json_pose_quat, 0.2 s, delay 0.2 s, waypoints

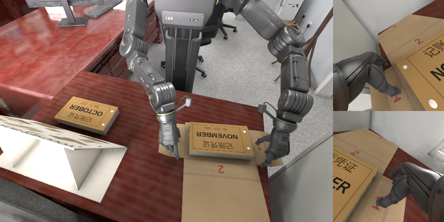R 667 52 842, -8 30 -95, 100 5 -7, 48, tips 13 -2 104, 13 81 104, 5 37 63, -8 34 55, -18 32 50. L 653 340 845, -5 -21 -98, -100 -5 6, 48, tips 13 2 104, 12 -81 105, 5 -37 62, -8 -34 56, -18 -33 50. Base. Camera 977 53 1399, -64 -9 -76, -15 99 1
{"right": {"position": [0.667, 0.052, 0.842], "rotation": [0.135, -0.685, -0.711, -0.083], "gripper": 0.048, "thumb": [0.013, -0.002, 0.104], "index": [0.013, 0.081, 0.104], "middle": [0.005, 0.037, 0.063], "ring": [-0.008, 0.034, 0.055], "little": [-0.018, 0.032, 0.050]}, "left": {"position": [0.653, 0.340, 0.845], "rotation": [0.094, 0.721, -0.684, 0.055], "gripper": 0.048, "thumb": [0.013, 0.002, 0.104], "index": [0.012, -0.081, 0.105], "middle": [0.005, -0.037, 0.062], "ring": [-0.008, -0.034, 0.056], "little": [-0.018, -0.033, 0.050]}, "base": [0.000, 0.000, 0.000]}

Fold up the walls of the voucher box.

{"right": {"position": [0.664, 0.053, 0.827], "rotation": [0.135, -0.684, -0.711, -0.087], "thumb": [0.014, -0.002, 0.104], "index": [0.013, 0.080, 0.105], "little": [-0.018, 0.033, 0.051]}, "left": {"position": [0.650, 0.336, 0.830], "rotation": [0.094, 0.720, -0.685, 0.058], "ring": [-0.009, -0.034, 0.056]}}
